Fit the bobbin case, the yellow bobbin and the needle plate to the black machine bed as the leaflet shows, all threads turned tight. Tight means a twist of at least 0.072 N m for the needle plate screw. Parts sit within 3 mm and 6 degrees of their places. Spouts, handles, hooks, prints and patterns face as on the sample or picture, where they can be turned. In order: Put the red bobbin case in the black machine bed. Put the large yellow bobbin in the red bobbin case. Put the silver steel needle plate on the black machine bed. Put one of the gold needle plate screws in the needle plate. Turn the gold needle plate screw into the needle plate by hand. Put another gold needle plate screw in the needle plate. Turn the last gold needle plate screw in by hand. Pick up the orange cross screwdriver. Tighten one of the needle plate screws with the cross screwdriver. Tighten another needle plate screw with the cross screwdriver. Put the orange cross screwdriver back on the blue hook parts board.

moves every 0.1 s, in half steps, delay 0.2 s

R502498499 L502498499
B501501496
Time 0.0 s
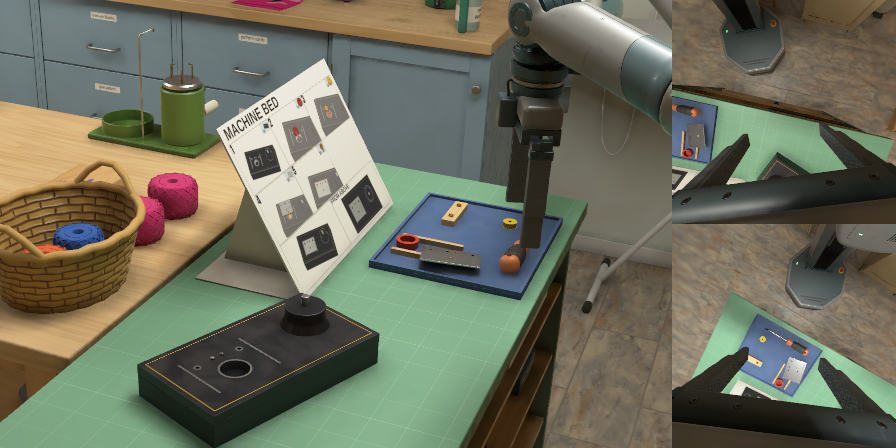C525 R590642681500600500498500400128e637591750 L562649573500600500498500400128e612597506

B504505486
B508510472
B513515459
B516518448
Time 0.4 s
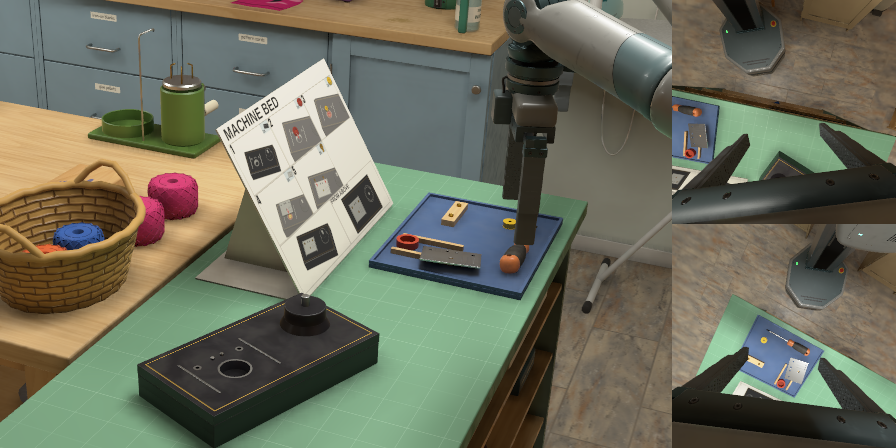C525 R591642684500600500494500400128e641591750 L558648577500600500494500400128e606597508

B519521439
B521523432
B523525427
B523525426
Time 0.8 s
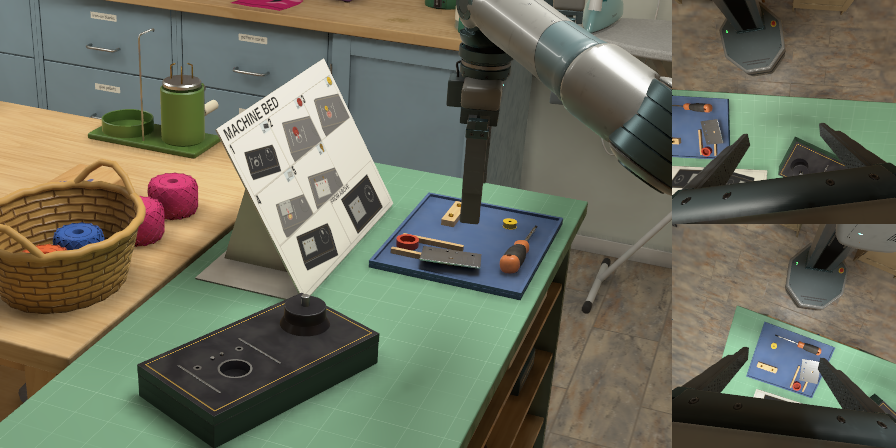C525 R596642694500600500476500403128e657591751 L544649595500600500476500403128e579597519

B523525427
B521523432
B519521438
B516518447
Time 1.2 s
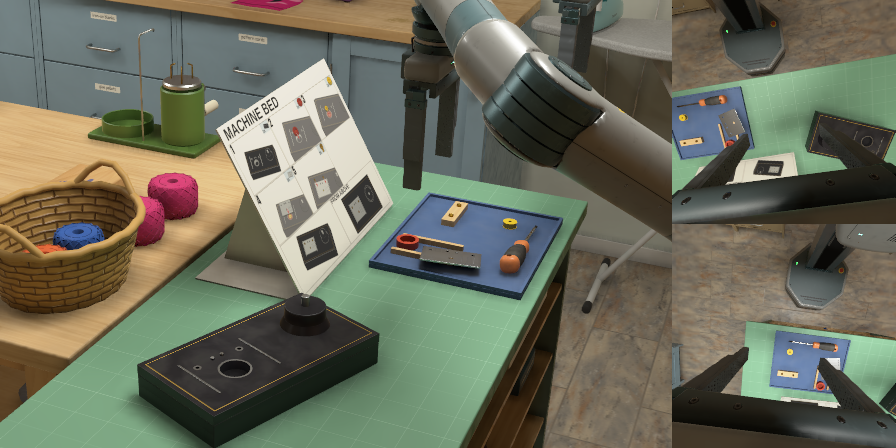C525 R604642706500600500456500410128e676591749 L532649621500600500456500410128e550597539

B512514458
B508509472
B504505486
hold
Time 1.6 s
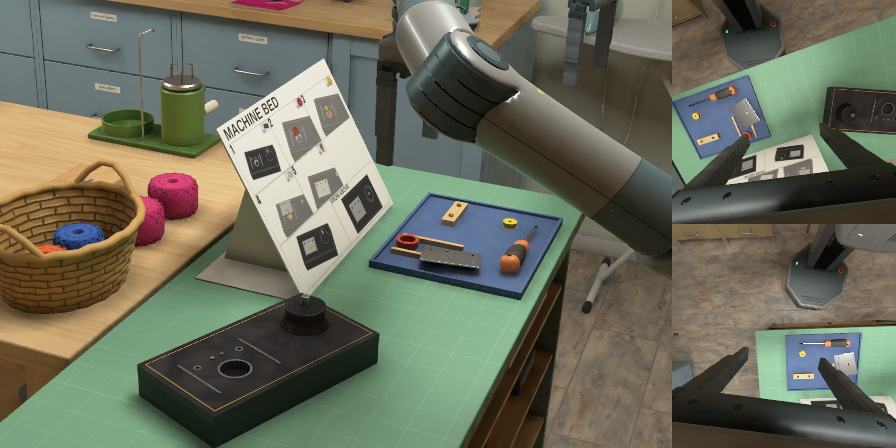C525 R611642712500600500444500417128e688591745 L528649637500600500444500417128e535597554

R503498498 L503498498
hold
hold
hold
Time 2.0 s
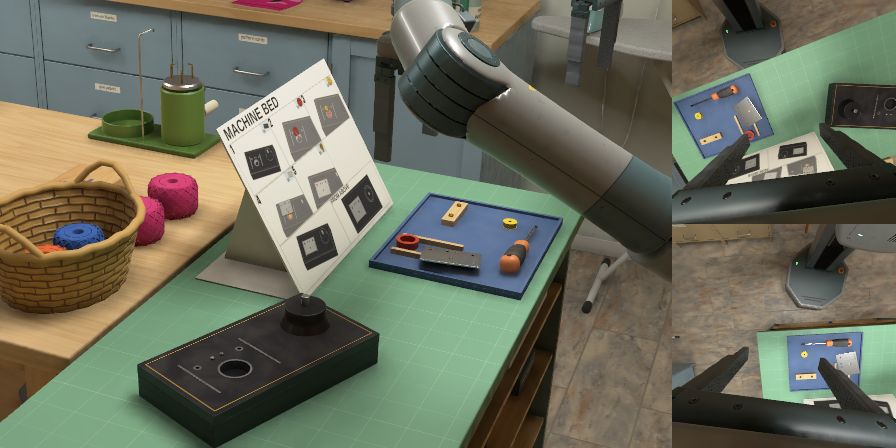C525 R611642713500600500444500417128e688591745 L529648638500600500444500417128e535596554

hold
hold
R503498498 L502500499500500500474
R516498500 L504508507
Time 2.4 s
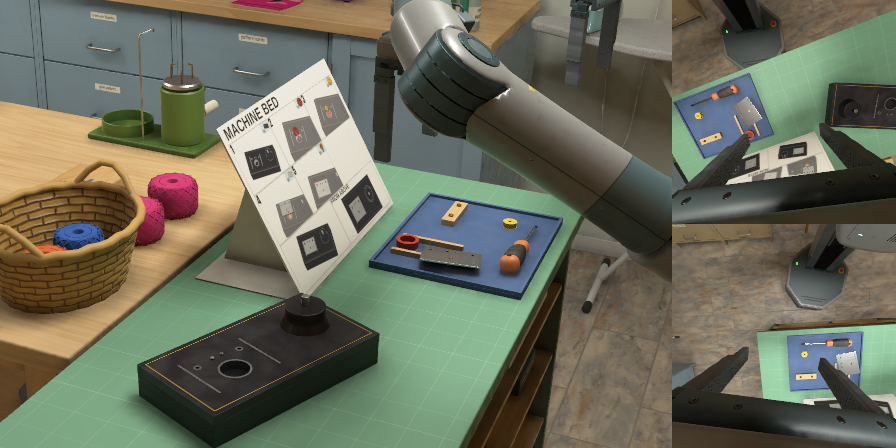C525 R611642713500600500444500417128e688591745 L528649638500600500444500417128e535597554

R533498504 L505522520500500500460
R559498509 L509540539500500500473
R584498516 L512556556500500500469
R602498519e589534517 L515570573
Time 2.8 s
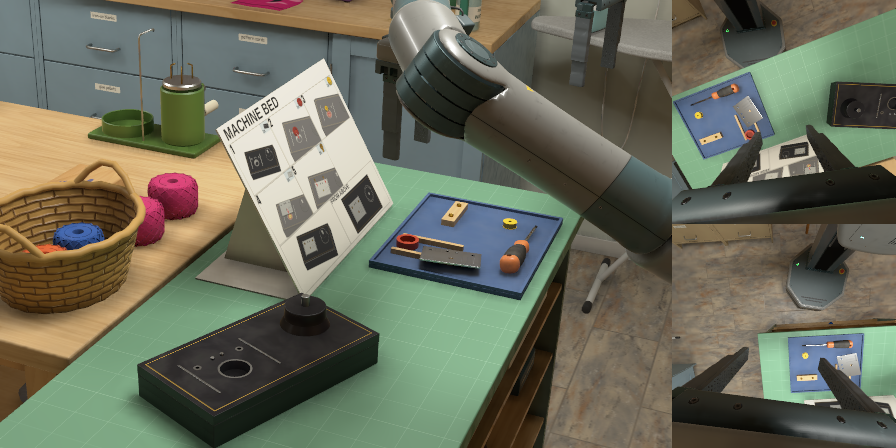C525 R616642713500600500444500417128e692593746 L529652641500600500444500417075e534598557

R612498520e595538516 L516582583
R611498519e593542513 L517588588
R604498515e583544511 L515592589
R583500511e564538506 L514592587
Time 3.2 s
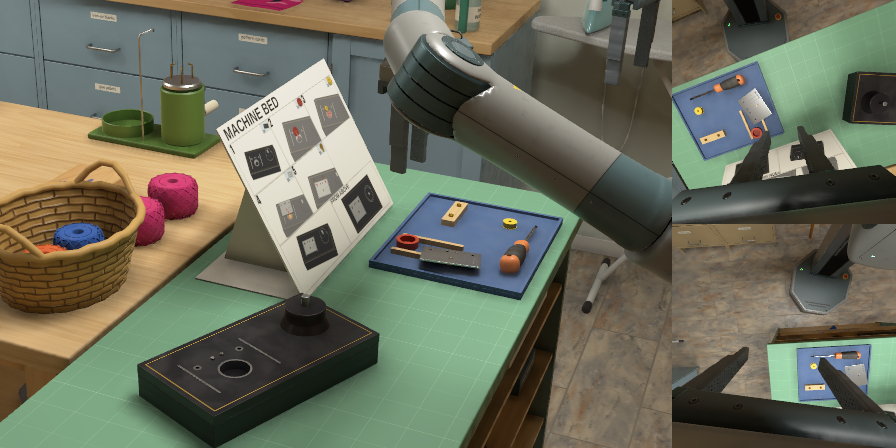C525 R634642717499600500444500417128e709599749 L531665655501600499444500417050e532603570

R561498508 L513594585
R534498503 L514596580e500546583
L512598572e501550576
L510590557e501546562
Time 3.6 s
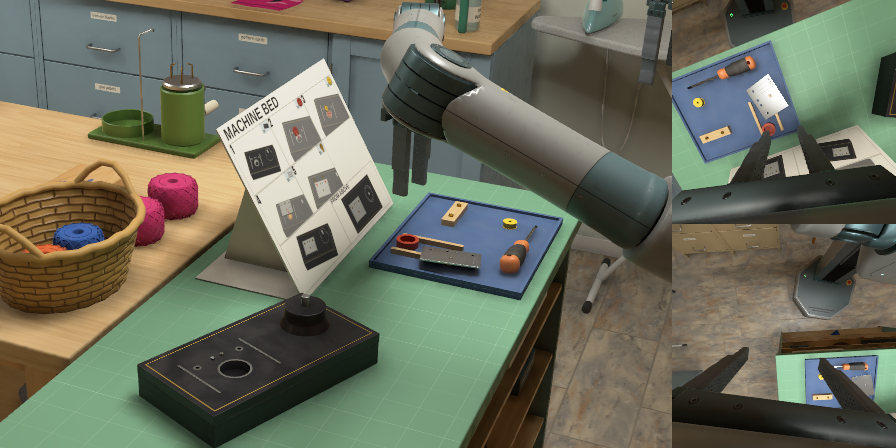C525 R645642720499600500444500417128e719605750 L534682670501600499444499417050e531610585

L507580540
L506564522
L503548510
L501528502
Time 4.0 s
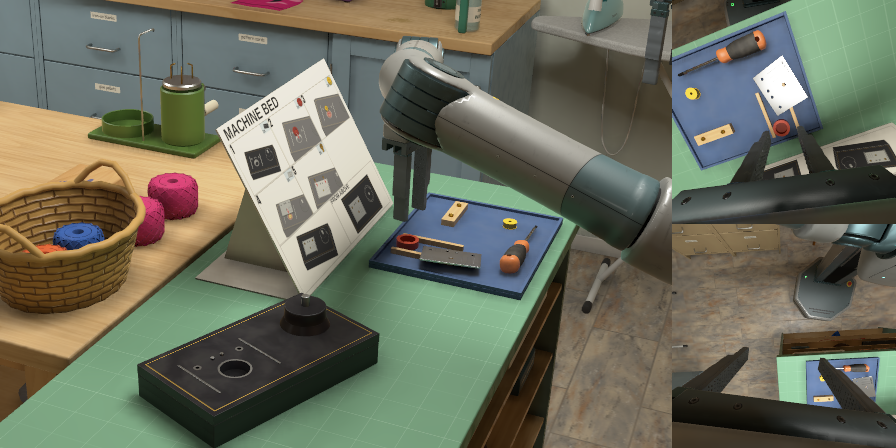C525 R646642720500600500444500417128e719605750 L535697678501600499444500417050e531617594

L500512500
hold
hold
hold
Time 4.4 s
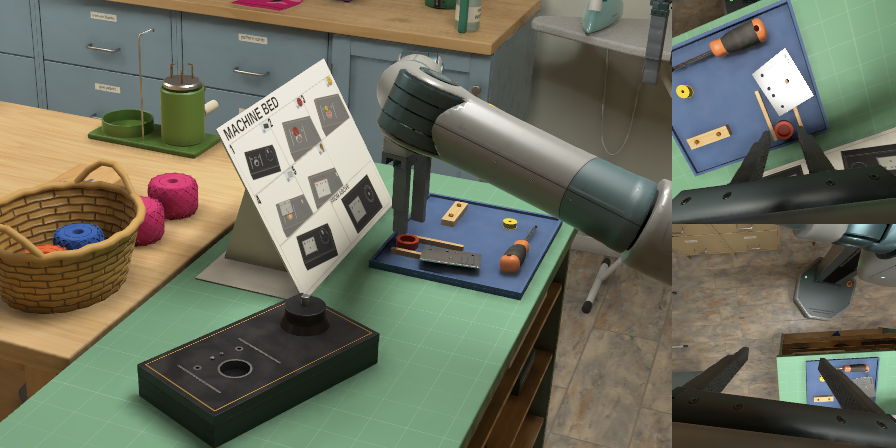C525 R646642719500600500444500417128e719605750 L535701679500600500444500417050e531620595

hold
hold
R501496495 L501496495
hold
L501496495
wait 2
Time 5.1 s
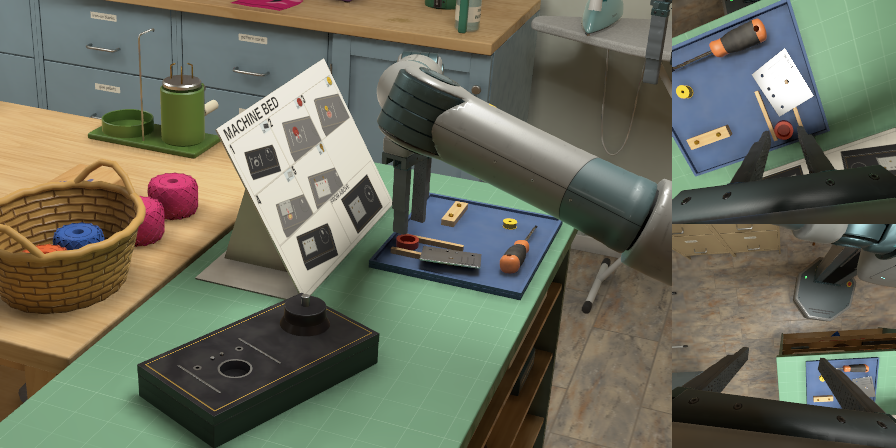C525 R646642719500600500444500417128e719605750 L535701679500600500444500417050e531619595

L501506497501500502500
L501516497
L499524498
L500524500
L500520500
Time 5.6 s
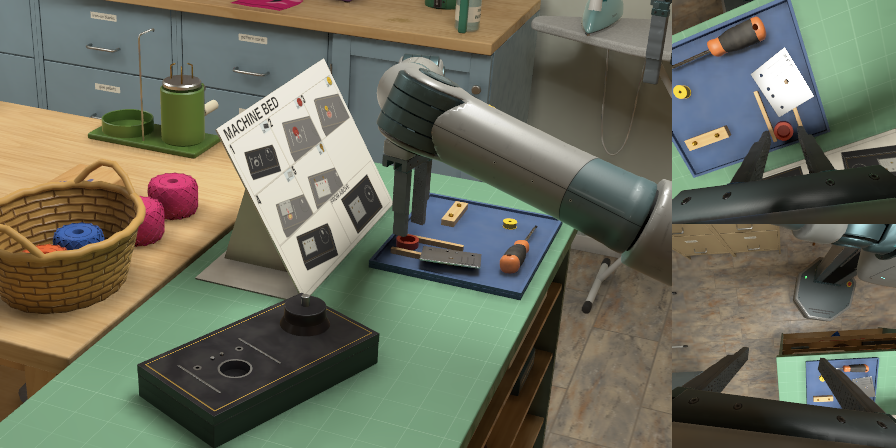C525 R646641719500600500444500417128e719605750 L535703679500600500444500417050e530621595

L500516500
L501512497
L501510497
L501506497
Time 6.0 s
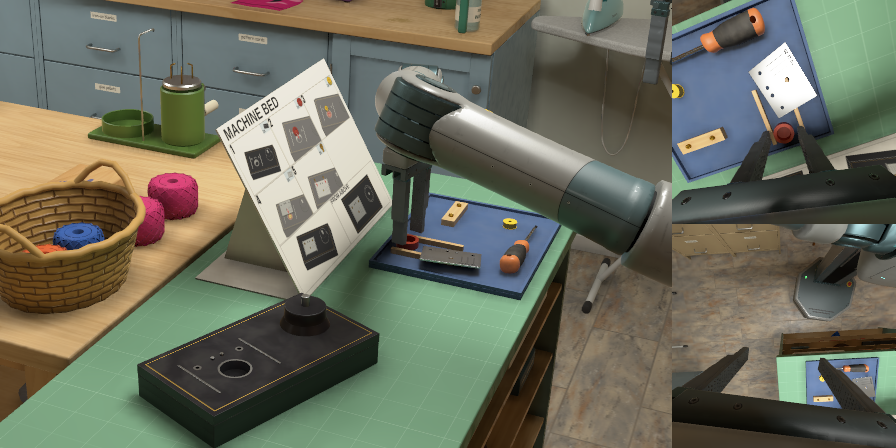C525 R646642719500600500444500417128e719605750 L535706679500600500444500417050e530623595

hold
L501500497
L501500497500500500460
L501498497500500500460
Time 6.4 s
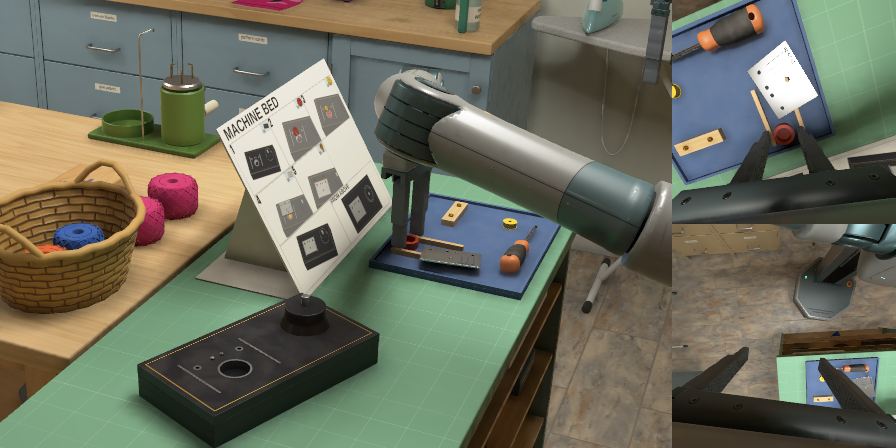C525 R646642719500600500444500417128e719605750 L535707679500600500444500417050e530623596

L501498497500500500462
hold
L501490497
L500476496
L494454485502498499500
L486436469502492499500e500464468
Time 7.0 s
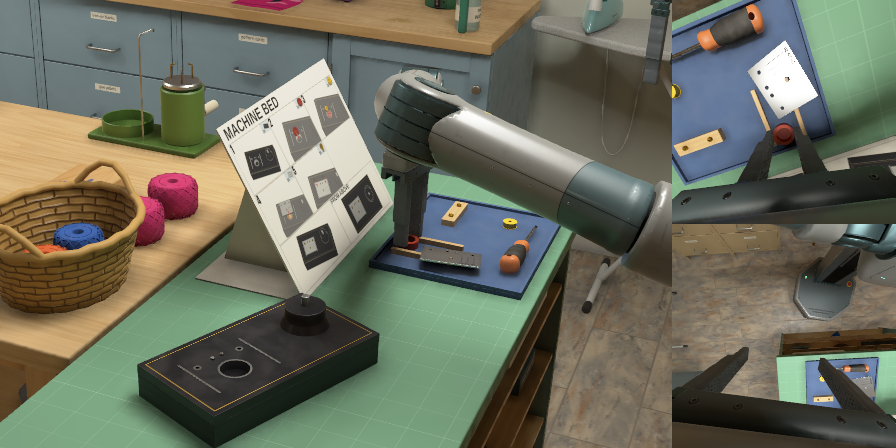C525 R646642719500600500444500417128e719605750 L535707679500600500444500417038e530623595

L474420448500486500500
L463412429500478500500
L454412413500474500500
L451416404500472500500
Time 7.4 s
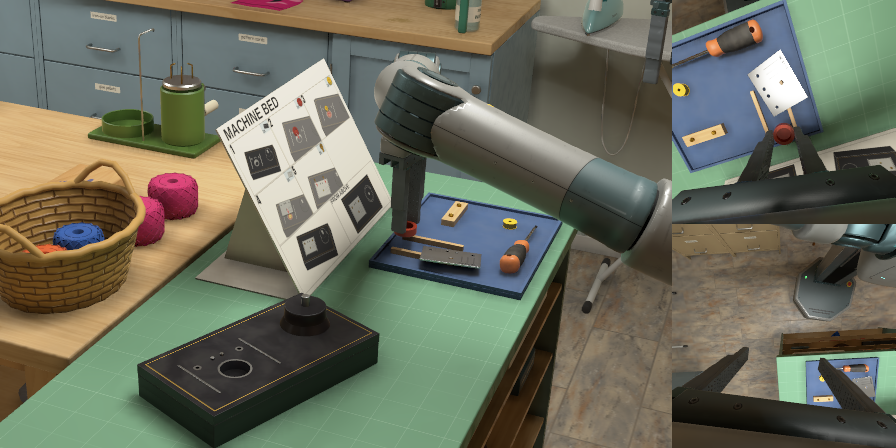C525 R646641719500600500444500417128e719605750 L532696674500600500448500414038e529615587

L446428397500472500500e496468407
L443440392499472498500e497474404
R502498496 L440456387499472498500
L438470383497470499500
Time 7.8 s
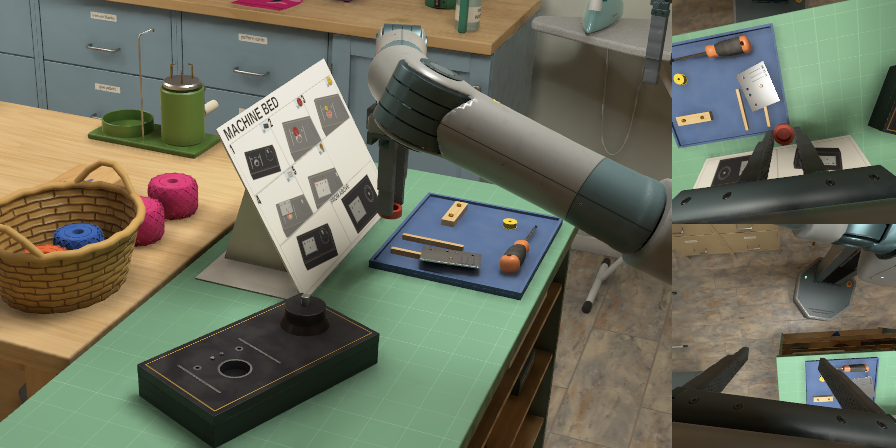C525 R646642719500600500444500417128e719605750 L523682658499600501463501407038e528609570

L436484380498470501500
L436492380498470501500e500512401
L436496380500472500500e505510402
L436498380500472500500
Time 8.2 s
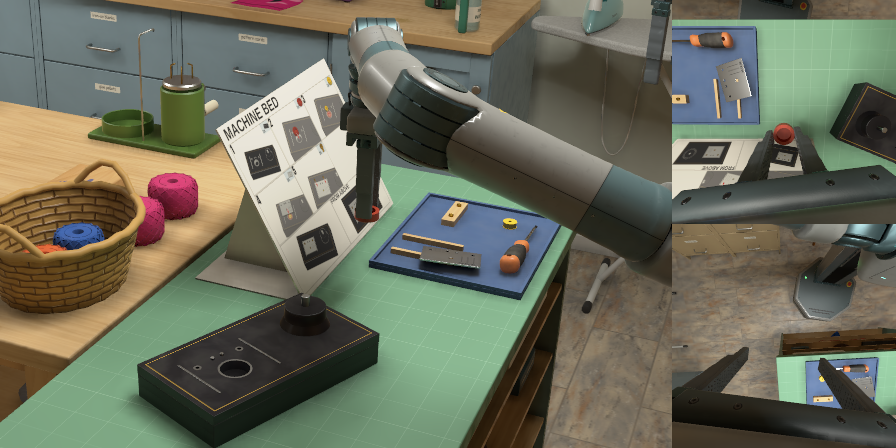C525 R646642719500600500444500417128e719605750 L512677638500600500480500402038e528610551

L436498380500472500500
L435500378498472501500
L436498380498470501500
L436498380498470501500e514520425
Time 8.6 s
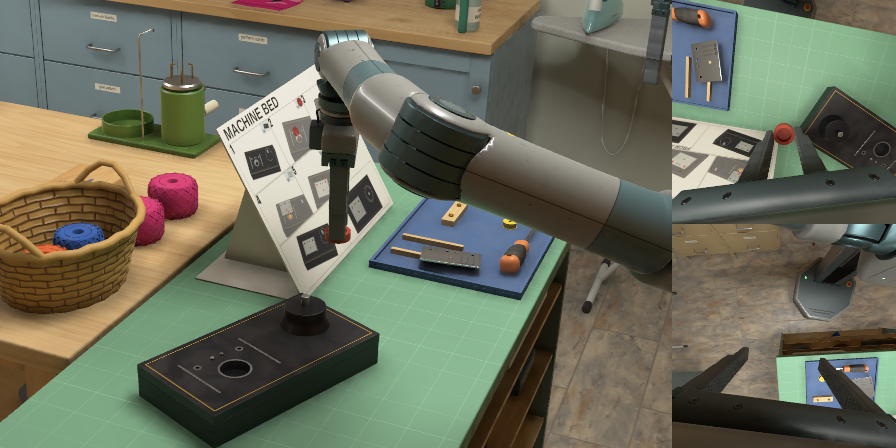C525 R646641719500600500444500417128e719605750 L501677617500600501497501400038e529613534

R502498499 L436500380498470501500e515520431
L436506380498472501500e515522435
L437514381500472500500e514528441
L438524383500472500500e513530446
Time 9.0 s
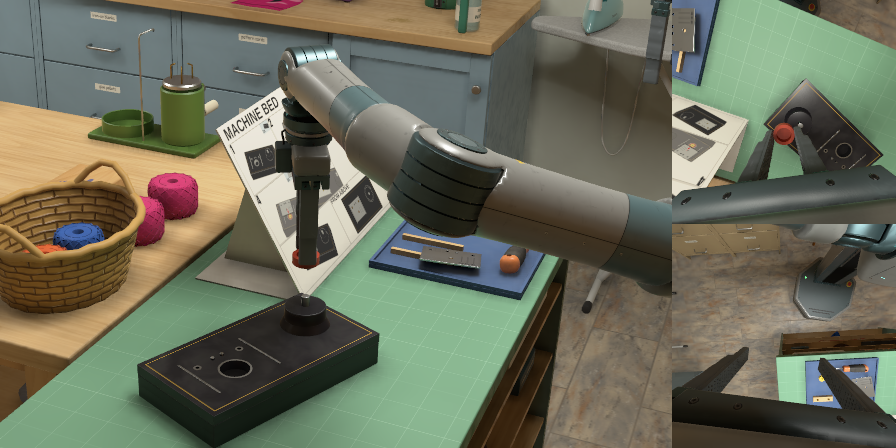C525 R646641719500600500444500417128e719605750 L489677596500600500515500401038e532617521

L440536387498472501500
L442544390498470501500
L448550400498474501500
L457550414498478501500
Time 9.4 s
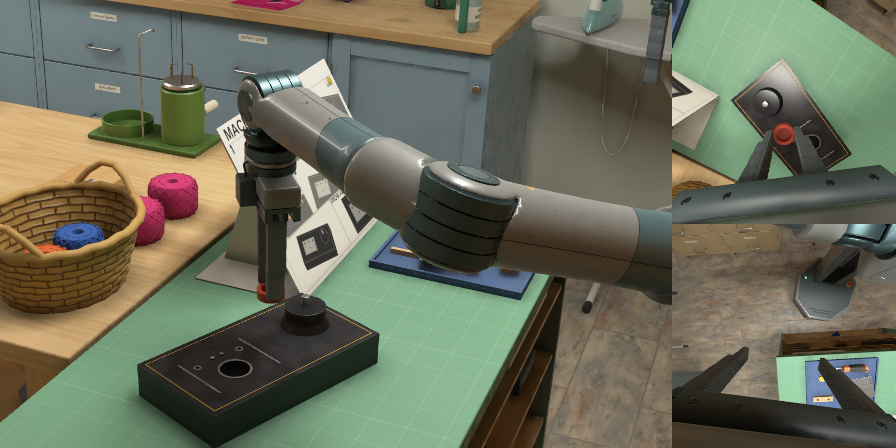C525 R646641719500600500444500417128e719605750 L478682576500600501532500405038e534623511

L470548437498486501500
L483544463
L493534483
hold
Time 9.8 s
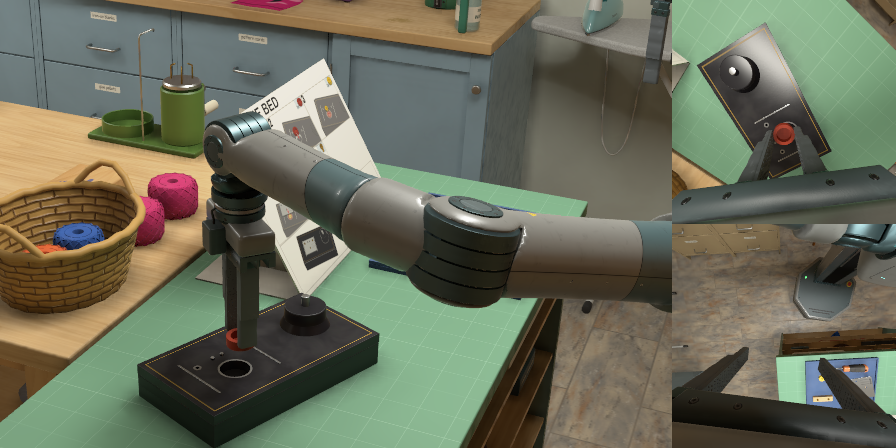C525 R646641719500600500444500417128e719605750 L471691562501600500543500410038e535629506

L502506499
hold
hold
hold
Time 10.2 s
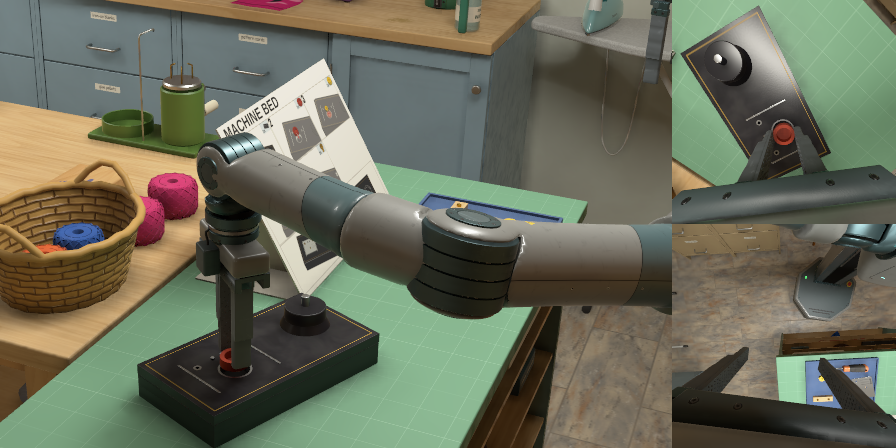C525 R646641719500600500444500417128e719605750 L470695561500600500543500410038e535630506

hold
hold
L505496504
hold
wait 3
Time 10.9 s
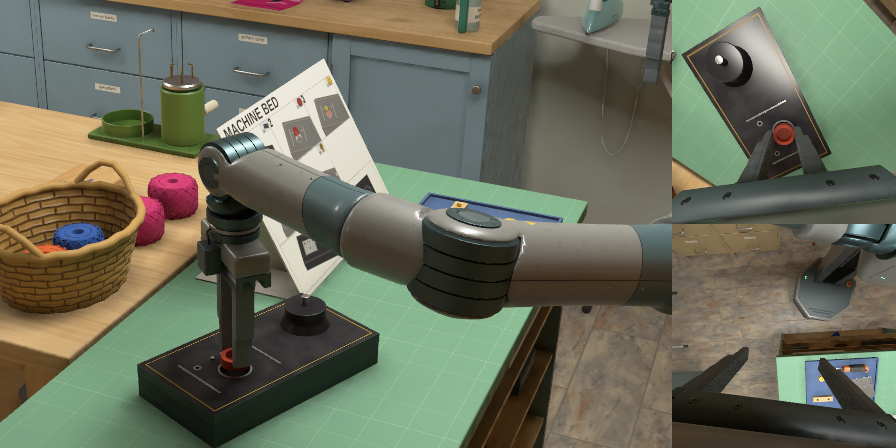C525 R646641719500600500444500417128e719605750 L471695562500600500543500410038e535630506

L500500500
L500502500
L500506500
L502506499
L502508499
L502508499
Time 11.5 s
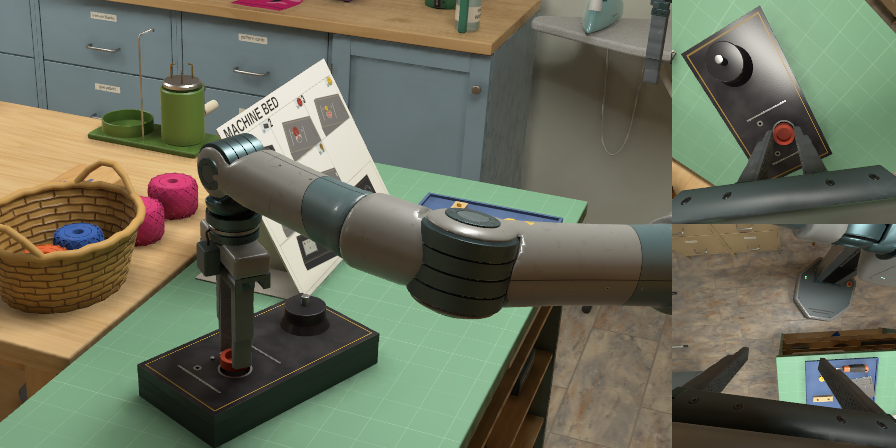C525 R646641719500600500444500417128e719605750 L470696562500600500543500410038e535630506

L502508499
L503508501e501496502
L504508500
L503508501
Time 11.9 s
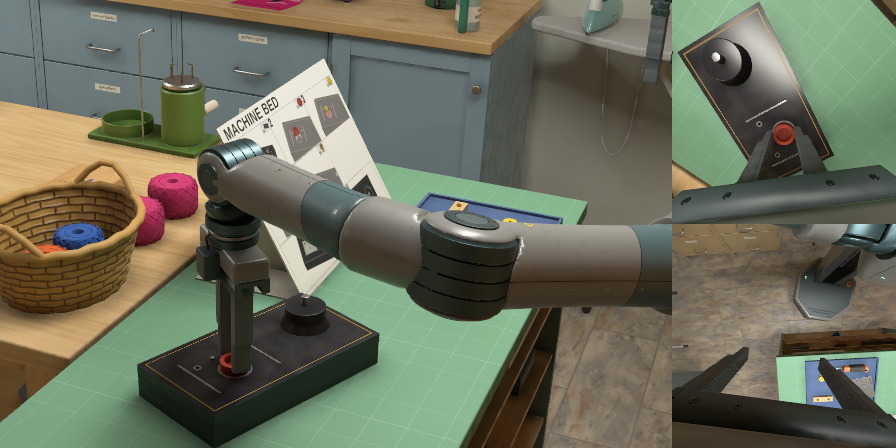C525 R646641719500600500444500417128e719605750 L470697562500600500543500410038e535630506

L503508501
L502508499
hold
hold
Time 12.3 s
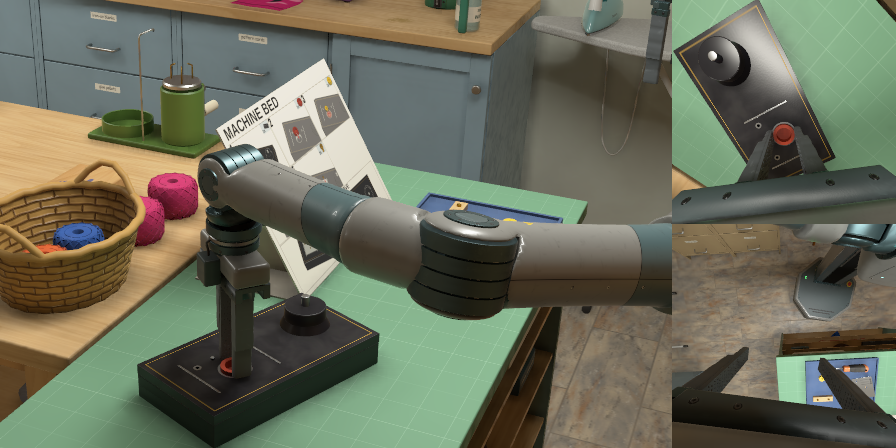C525 R646641719500600500444500417128e719605750 L470699562500600500543500410038e535630506

hold
hold
L502500499500500500510
L502500499500500500505
hold
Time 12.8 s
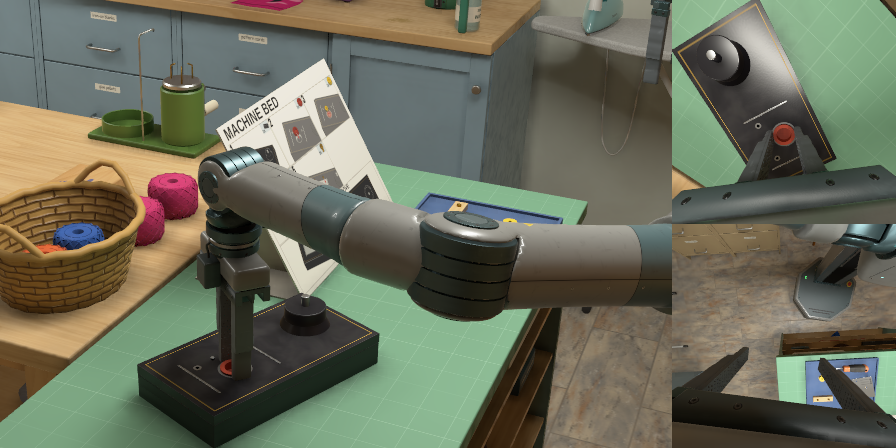C525 R646641719500600500444500417128e719605750 L470700562500600500543500410038e535631506

hold
L503498501
L504484502
L507468508
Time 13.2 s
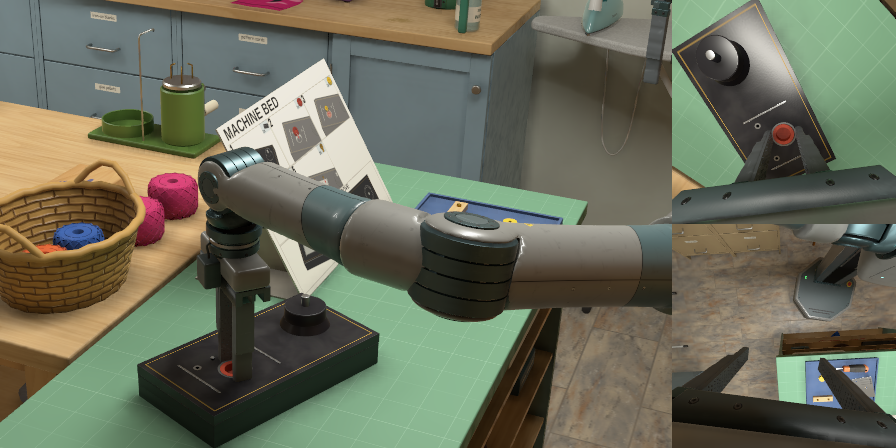C525 R646641719500600500444500417128e719605750 L470700562500600500543500410042e535631506

L522450526
L542442547
L560440571
L573444589500500500497e497462527
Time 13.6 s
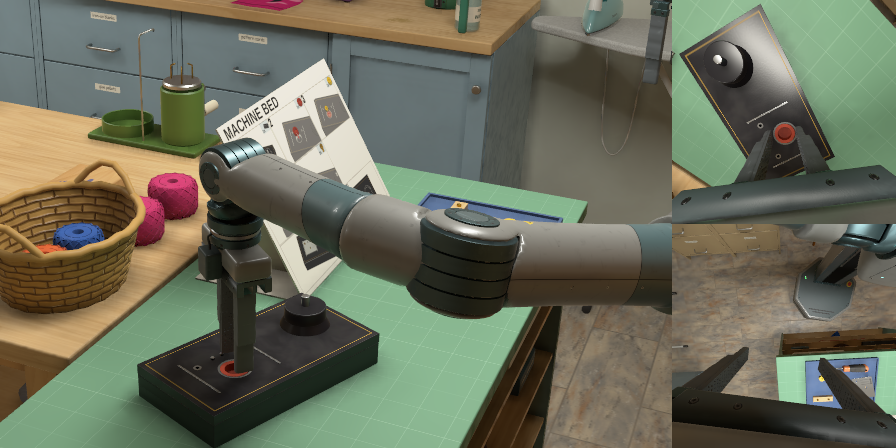C525 R646641719500600500444500417128e719605750 L472695564500600500543500410043e535628507

L581450599e493458536
L586456603e492460542
L586462603e491460547
L589468603
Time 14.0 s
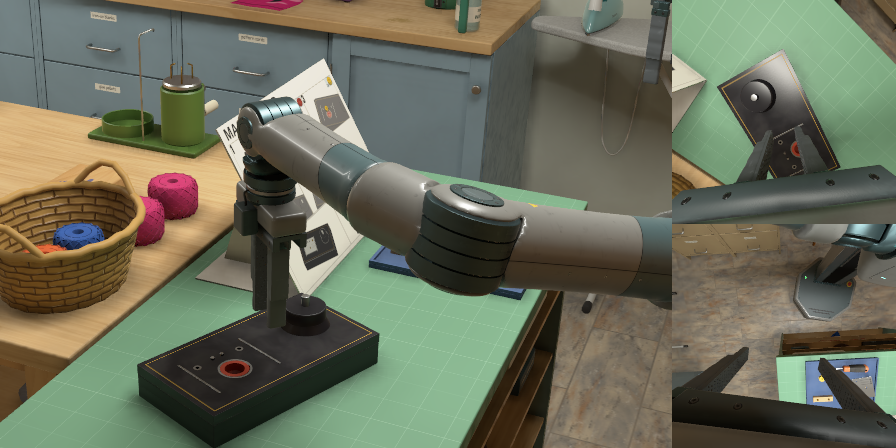C525 R646641719500600500444500417128e719605750 L484685579499600500543500410040e534622511

L588476606
L589484608
L589492608e488464574
L589496608e489462581
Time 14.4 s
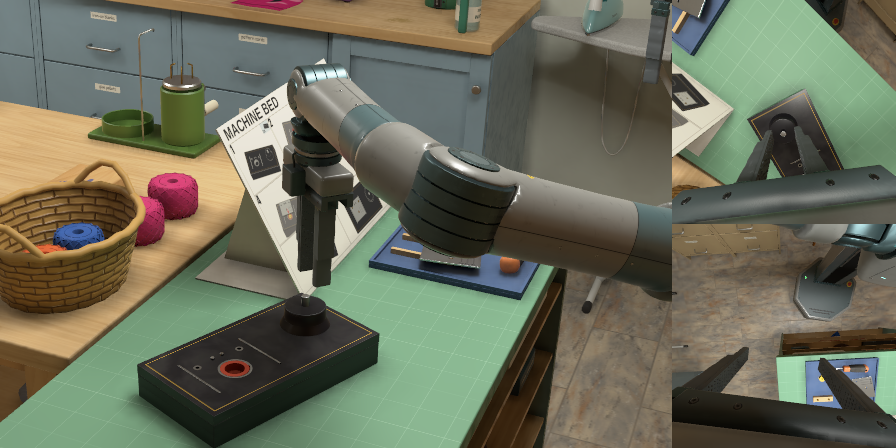C525 R646641719500600500444500417128e719605750 L499680598499600500543500410040e532615521

L591498607e491462587
L591498607e491466591
L591498607e494470596
L588498606e497472602
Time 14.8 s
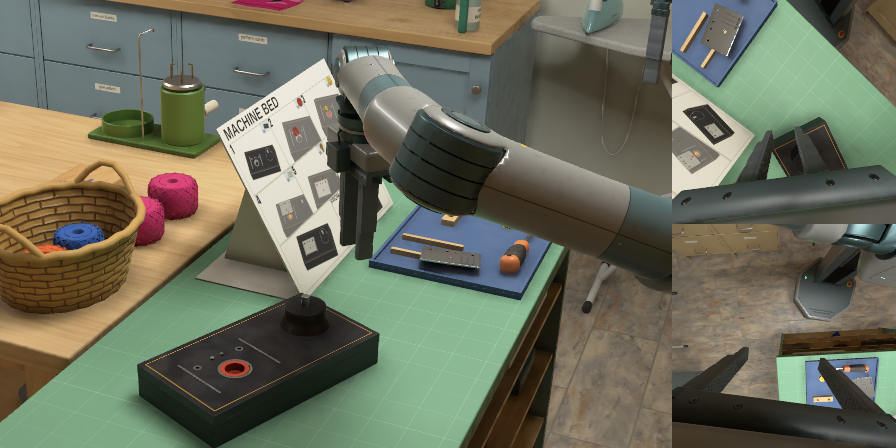C525 R646641719500600500444500417128e719605750 L514680617500600499543500410040e531608535

L588498606e500474607
L588498606e505474611
L588500606e511474614
L588498606
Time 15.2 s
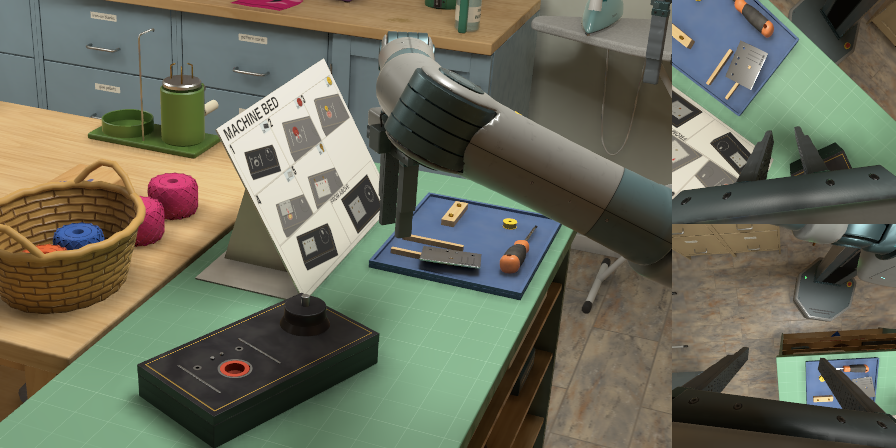C525 R646641719500600500444500417128e719605750 L529680636500600499543500410040e531603554

L590498605
L588500606
L588504606e530488622
L588510606e536492620
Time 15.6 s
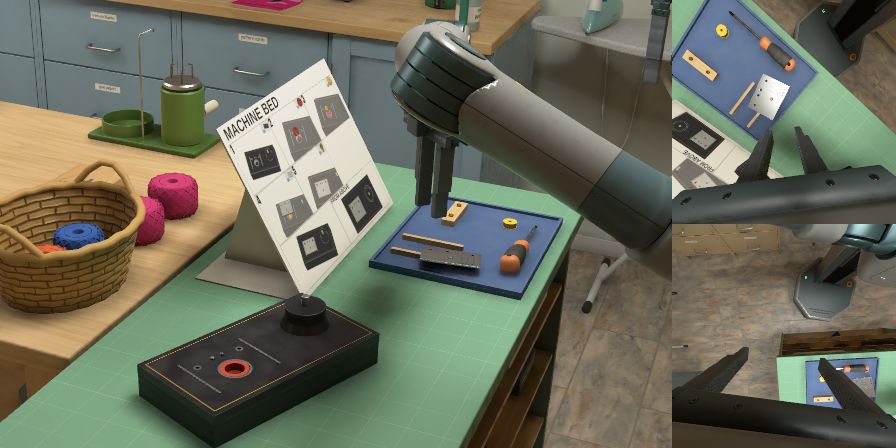C525 R646641719500600500444500417128e719605750 L544680654500600499543500410040e534599574

L587518604e540498620
L588526602
L584536599
L583544598
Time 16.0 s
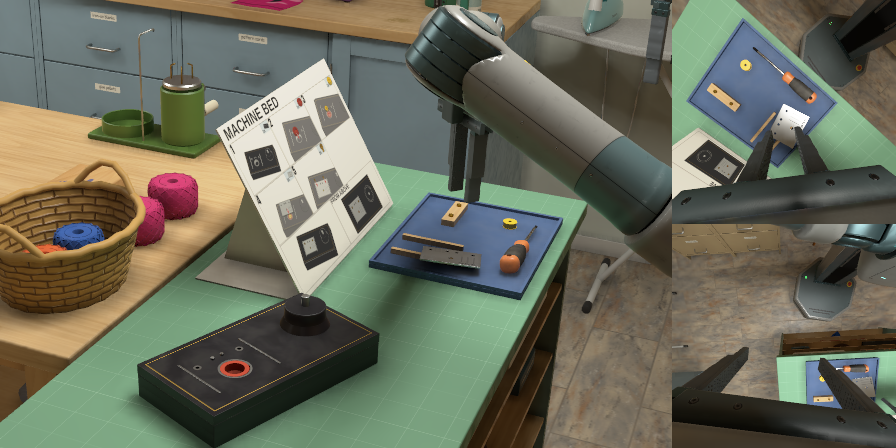C525 R646642719500600500444500417128e719605750 L559682673500600499543499410040e541598595

L580552597
L578556593e551536611
L569556582
L556552564
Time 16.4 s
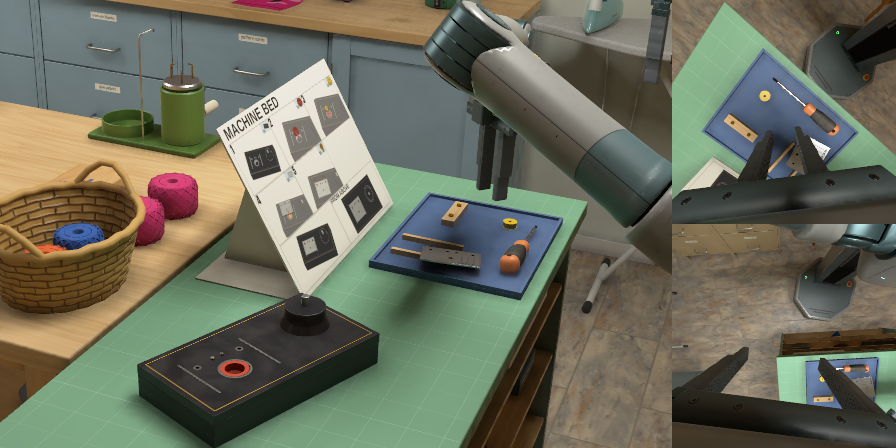C525 R646641719500600500444500417128e719605750 L573690691500600499543499410040e549604615

L536548542
L518544519
L506530506
hold
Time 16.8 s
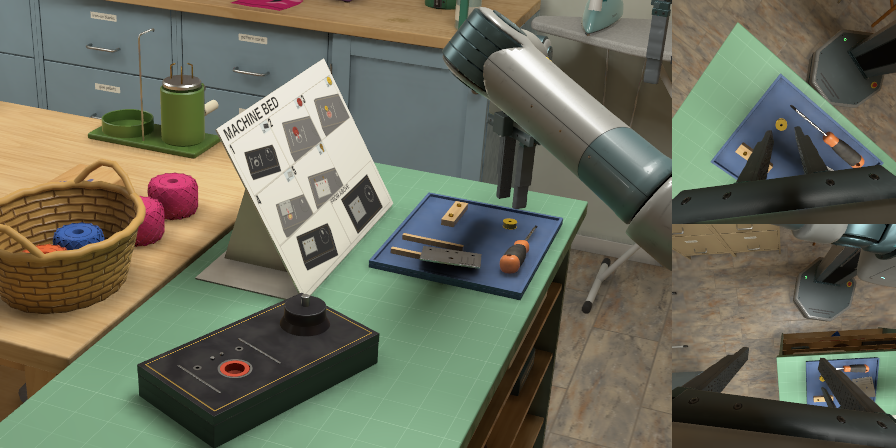C525 R646641719500600500444500417128e719604750 L582699702500600499543499410040e554609625

hold
hold
hold
hold
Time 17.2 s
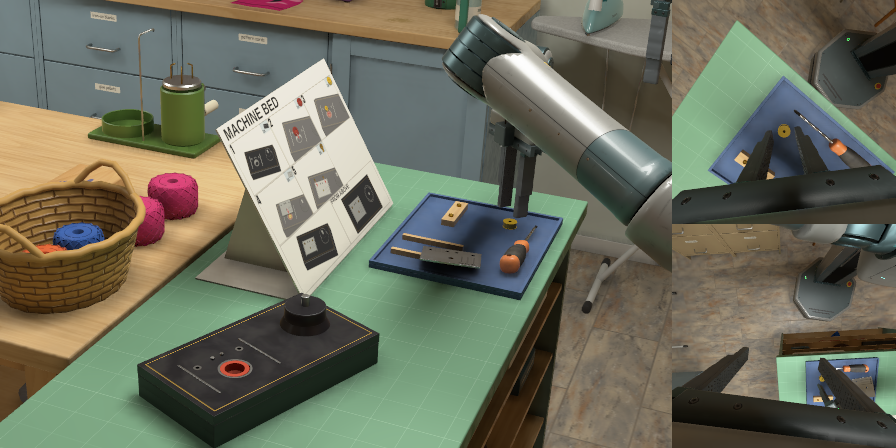C525 R646641719500600500444500417128e719604750 L583702703500600500543500410040e554610626

L500498496
L499498494
hold
hold
hold
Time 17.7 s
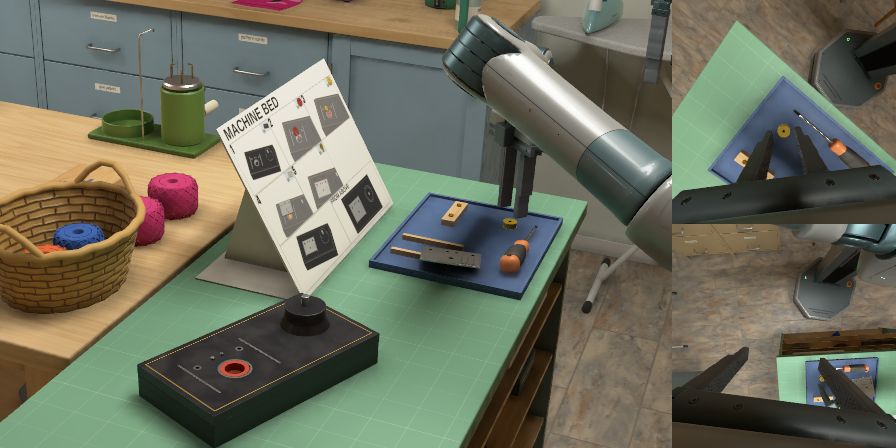C525 R646641719500600500444500417128e719604750 L583702702500600500543500410040e554610626

L499506498
L499512498
L499518498500498500500
L499518498
L500516496
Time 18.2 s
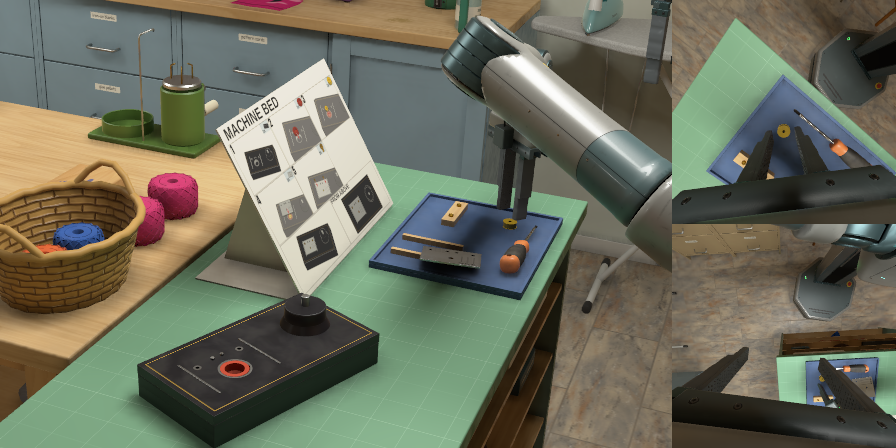C525 R646641719500600500444500417128e719604750 L582704702500600500544500410040e554611626

L500512496
L501510497
L501508497
L501506497
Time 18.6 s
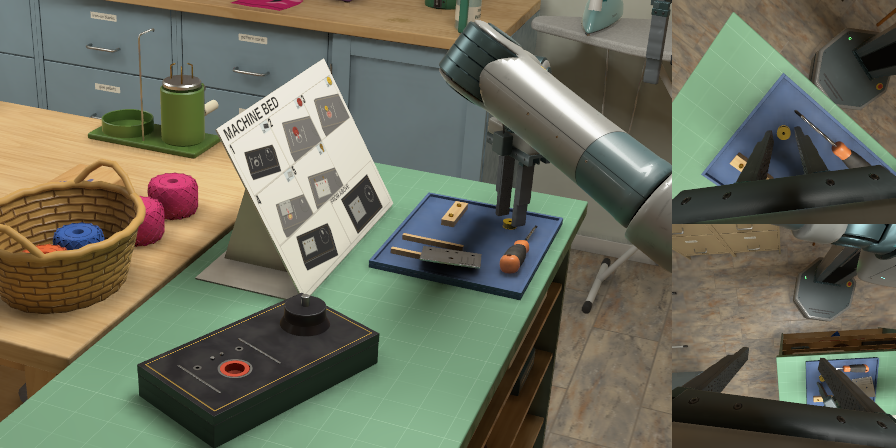C525 R646641719500600500444500417128e719604750 L582707702500600500544500410040e553613626

hold
hold
L501498497500500500460
hold
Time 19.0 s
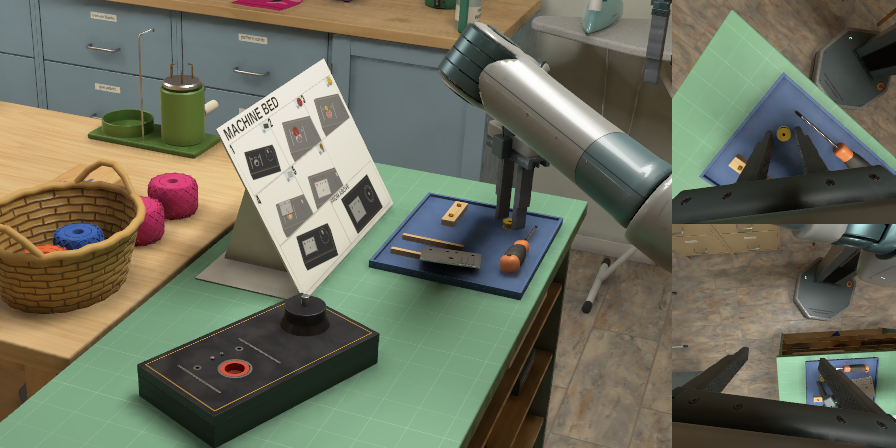C525 R646641719500600500444500417128e719604750 L582708702500600500544500410040e553613627

hold
hold
L501496497
L500482496
L496466493
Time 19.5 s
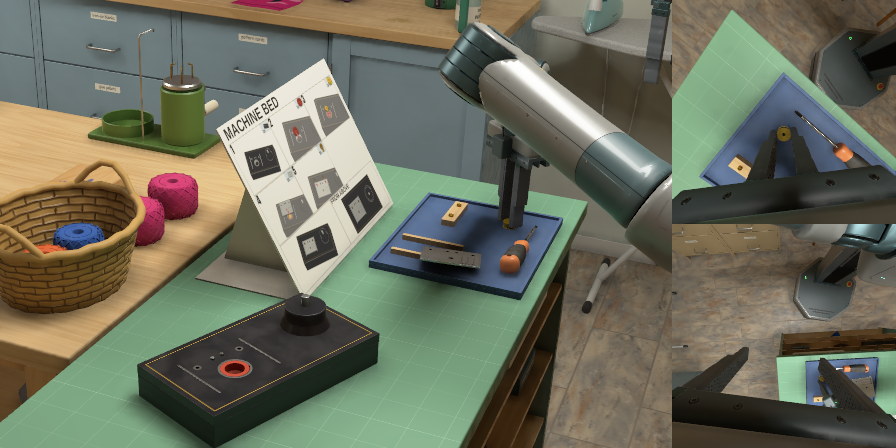C525 R646641719500600500444500417128e719604750 L582708702500600500544500410024e553613627

L486444480500502500500
L472428463500504500500e485460455
L457416442500508500500e474452432
L445412426500510500500e465452416
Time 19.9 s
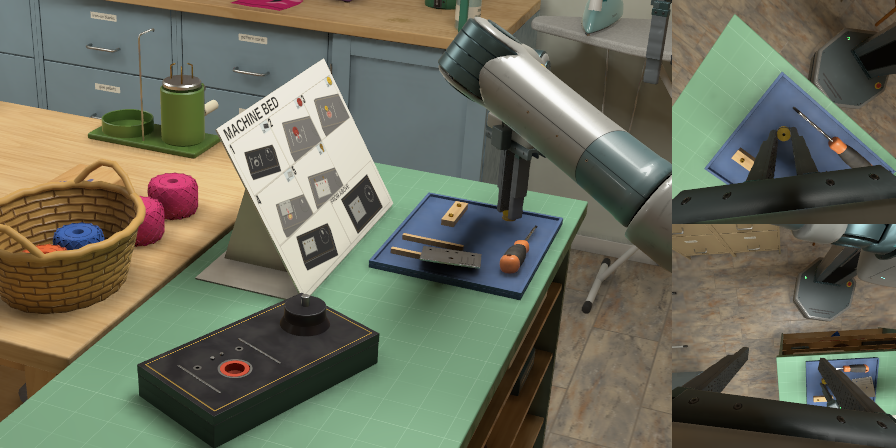C525 R646642719500600500444500417128e719604750 L580700700500600500543500410024e552609623

L437412416500510500500e461458407
L433414414500510500500e462462404
L431422410498510501500e463470401
L428430405497510499500e464478398
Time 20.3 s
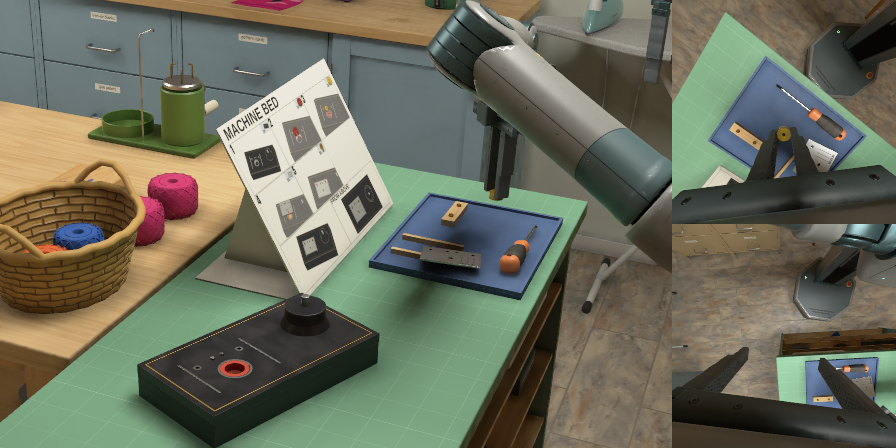C525 R646641719500600500444500417128e719605750 L570685687500600501538501407024e546600606

L425442400497510499500e463486394
L421452398499510498500e464494391
L419464394500512500500
L417476391498512501500
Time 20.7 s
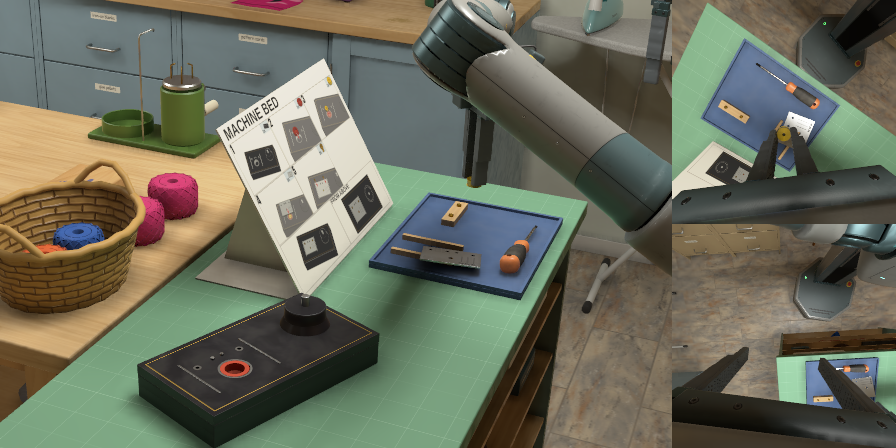C525 R646641719500600500444500417128e719605750 L557675671500600500532500405024e539597587

L417486391498512501500
L416494392498510501500e472522393
L416498392498510501500e478524392
L415498390498510501500e482526395
